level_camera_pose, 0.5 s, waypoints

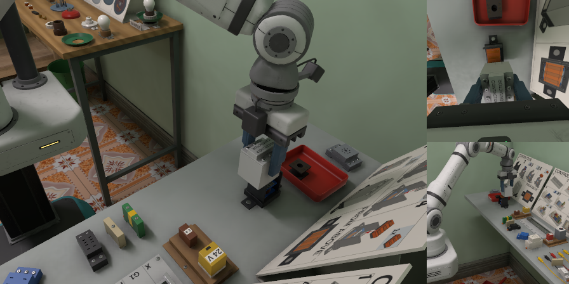R 100 379 422, 0 100 0, 66 0 -75, 50. Camera 502, 3 63 77, 100 -4 0
R525595355500600500566500425050

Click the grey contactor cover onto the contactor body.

R530597362501600501565500424042
